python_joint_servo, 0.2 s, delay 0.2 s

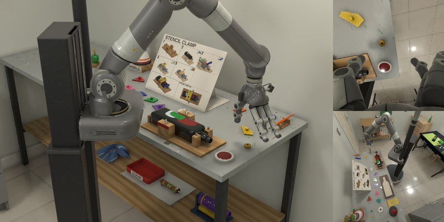R joints -2 31 11 105 -22 53 60, 581 93 121, -1 -1 -100, 54 -84 0, 127, tips 0 -77 176, 30 123 159, 0 74 178, -30 123 159. Torso joints 753. Base. Camera 345 -1449 950, -5 89 -45, 100 5 -1
arm.servo_j([-0.029, 0.538, 0.189, 1.841, -0.389, 0.919, 1.050])
arm.gripper.move(0.127)
arm.move_thumb(0.000, -0.077, 0.176)
arm.move_index(0.030, 0.123, 0.159)
arm.move_middle(0.000, 0.074, 0.178)
arm.move_ring(-0.030, 0.123, 0.159)
torso.move(0.753)
base.move(0.000, 0.000, 0.000)

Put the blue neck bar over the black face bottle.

arm.servo_j([-0.152, 0.598, 0.141, 1.745, -0.366, 0.950, 1.394])
arm.gripper.move(0.128)
arm.move_index(0.030, 0.125, 0.157)
arm.move_ring(-0.030, 0.125, 0.157)
